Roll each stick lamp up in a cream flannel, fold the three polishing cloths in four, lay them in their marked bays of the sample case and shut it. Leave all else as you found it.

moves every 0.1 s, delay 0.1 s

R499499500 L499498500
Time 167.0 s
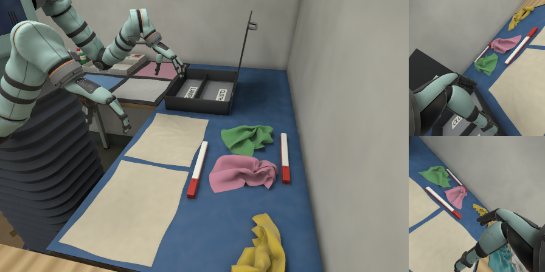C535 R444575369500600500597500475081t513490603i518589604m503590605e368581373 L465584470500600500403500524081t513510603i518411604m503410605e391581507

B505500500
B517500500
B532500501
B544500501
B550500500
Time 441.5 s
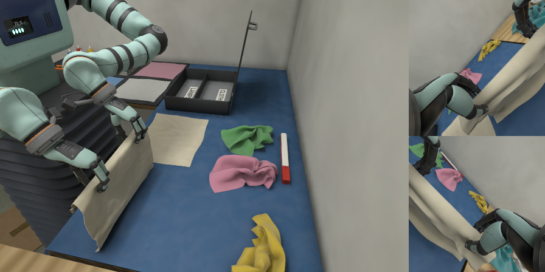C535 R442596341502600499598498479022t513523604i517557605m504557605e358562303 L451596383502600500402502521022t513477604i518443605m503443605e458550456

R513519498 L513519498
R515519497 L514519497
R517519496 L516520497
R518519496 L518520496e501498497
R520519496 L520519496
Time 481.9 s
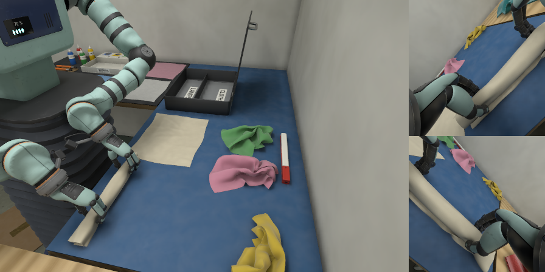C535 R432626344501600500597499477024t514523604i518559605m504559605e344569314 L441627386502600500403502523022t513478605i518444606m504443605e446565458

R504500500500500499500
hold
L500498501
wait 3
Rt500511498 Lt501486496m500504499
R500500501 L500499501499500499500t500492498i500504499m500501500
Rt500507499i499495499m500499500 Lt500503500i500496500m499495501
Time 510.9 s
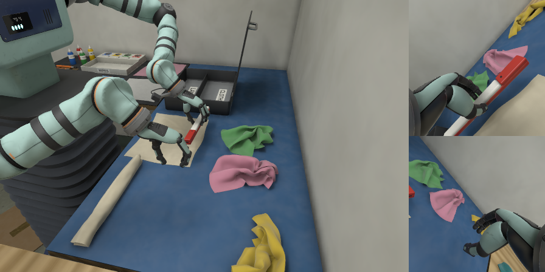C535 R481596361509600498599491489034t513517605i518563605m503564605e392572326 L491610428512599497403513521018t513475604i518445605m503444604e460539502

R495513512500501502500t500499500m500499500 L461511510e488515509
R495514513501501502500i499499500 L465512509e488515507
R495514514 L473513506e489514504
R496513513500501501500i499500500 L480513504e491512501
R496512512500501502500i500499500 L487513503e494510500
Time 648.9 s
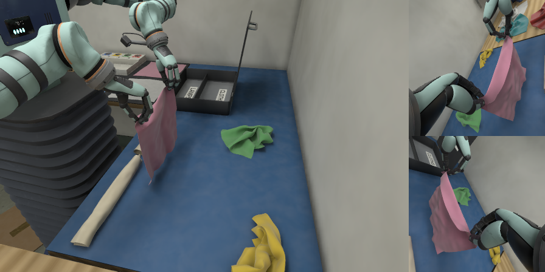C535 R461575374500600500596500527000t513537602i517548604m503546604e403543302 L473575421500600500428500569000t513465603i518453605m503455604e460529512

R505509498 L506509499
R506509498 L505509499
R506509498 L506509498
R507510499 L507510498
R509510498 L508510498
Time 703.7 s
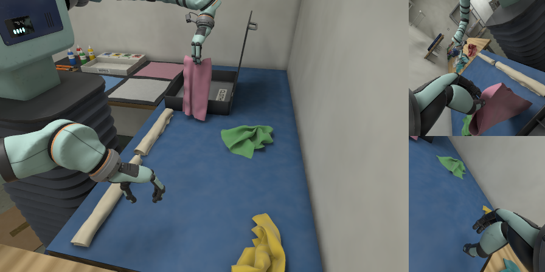C535 R466607342502600500598498519034t513516604i518563605m504563605e380554299 L493572470500600500524500597001t514465603i518452604m504452604e444519534

L497511493
L497511492
L497511491
L496512489
L496513488
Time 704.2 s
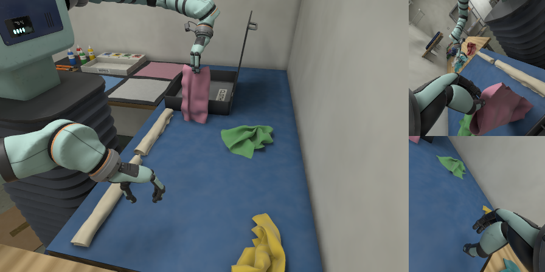C535 R466607342502600500598498519034t513516604i518563605m504563605e380554299 L492579466500600500524500597001t514465603i518452604m504452604e445524533

L495513487
L495514486
L495514485e506508492
L495514485
L495514485
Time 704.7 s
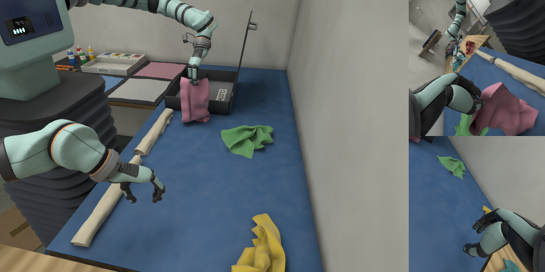C535 R466607342502600500598498519034t513516604i518563605m504563605e380554299 L490587458500600500524500597001t514465603i518452604m504452604e448529529

L495514485
L495515485
L494515484
L494516482
L494517481
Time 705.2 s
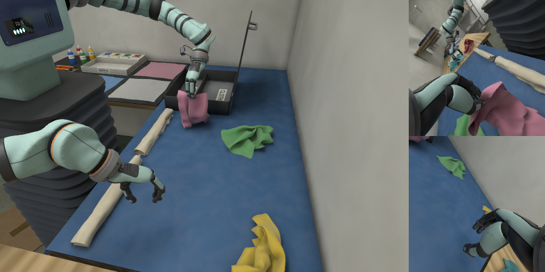C535 R466607342502600500598498519034t513516604i518563605m504563605e380554299 L488596449500600500524500597001t514465603i518452604m504452604e450535524

L494517481
L494516481
L494515482
L495513485
L496511487
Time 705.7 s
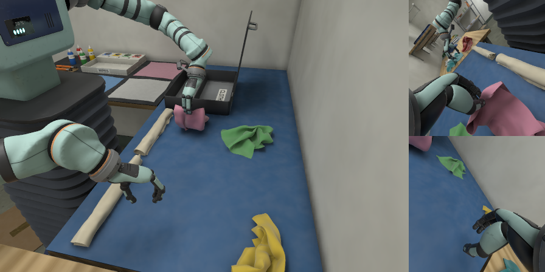C535 R466607342502600500598498519034t513516604i518563605m504563605e380554299 L485606439500600500524500597001t514465603i518452604m504452604e452543517

L496508489
L497504495
hold
L499498500
hold
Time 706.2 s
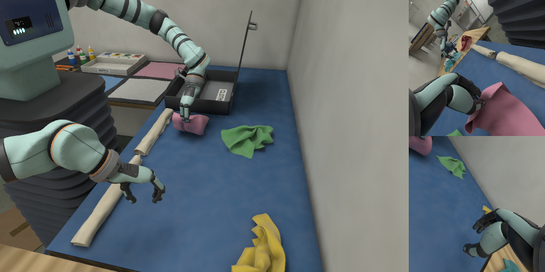C535 R466607342502600500598498519034t513516604i518563605m504563605e380554299 L484611434500600500524500597001t514465603i518452604m504452604e452546513

hold
L499500498
L498501495
L497501493
L496502491
L496503490
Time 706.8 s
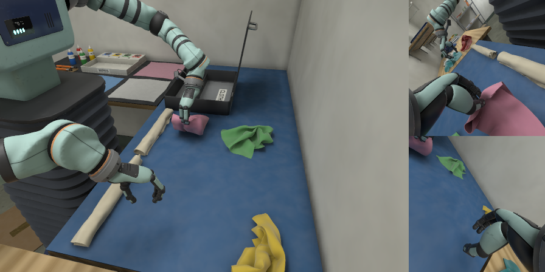C535 R466607342502600500598498519034t513516604i518563605m504563605e380554299 L484612432500600500524500597001t514465603i518452604m504452604e453547512

L496503490
L496503490
L497503490
L497502490500501500500
L497502491
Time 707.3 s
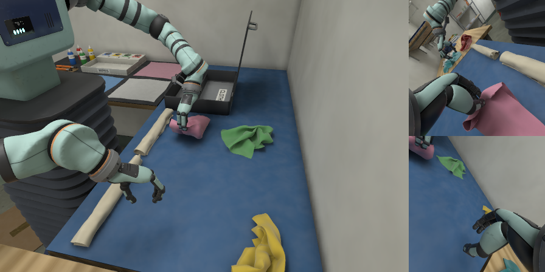C535 R466607342502600500598498519034t513516604i518563605m504563605e380554299 L482614426500600500524500597001t514465603i518452604m504452604e454549507

L497501493
L497500495
L498500498
L499499500
hold
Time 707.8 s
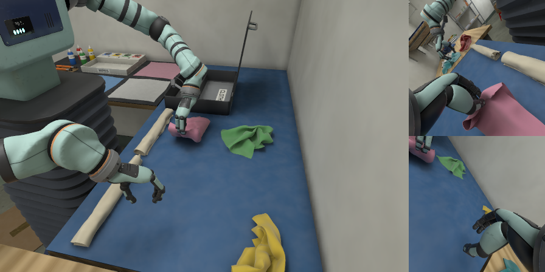C535 R466607342502600500598498519034t513516604i518563605m504563605e380554299 L481615423500600500525500597001t514465603i518452604m504452604e454551505

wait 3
L500499501
hold
hold
L498499498
L498499494
L497499492
L496499491
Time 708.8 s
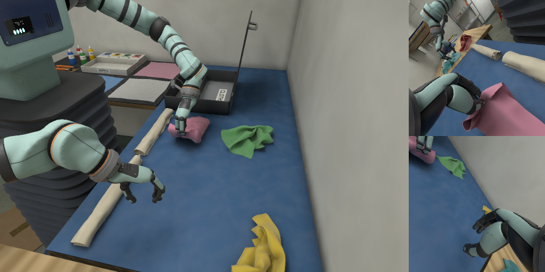C535 R466607342502600500598498519034t513516604i518563605m504563605e380554299 L481616421500600500525500597001t514465603i518452604m504452604e455551504

L496500490
L496500489
L496499489
L497499491
L498499493
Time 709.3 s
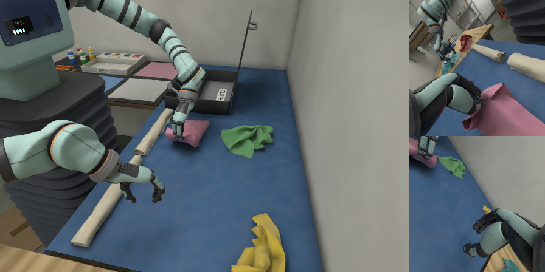C535 R466607342502600500598498519034t513516604i518563605m504563605e380554299 L480616415500600500525500597001t514465603i518452604m504452604e456552499

L498499494
L498499497
L499499500500499499500
hold
hold
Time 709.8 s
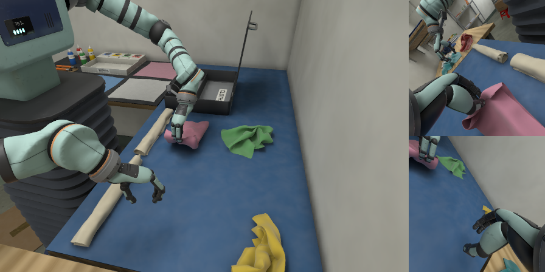C535 R466607342502600500598498519034t513516604i518563605m504563605e380554299 L479616413500600500524500597001t514465603i518452604m504452604e456553497

L500495505
L501492509501500500500
L502489512502500500500
L503488515503501500500
L503488516503501500500
